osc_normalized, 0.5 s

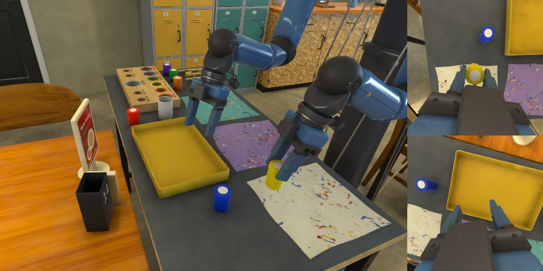R 564 -6 127, 31 14 -94, 43 -90 0, 66. L 470 222 131, 34 -7 -94, -19 -98 1, 40. Base. Camera 823 573 509, -36 -76 -54, -92 40 5

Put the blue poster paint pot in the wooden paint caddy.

[0.017, 0.687, -0.100, 0.010, 0.001, 0.150, -0.40, -0.144, 0.222, 0.073, 0.000, 0.000, 0.000, 0.26, 0.000, 0.000, 0.000]
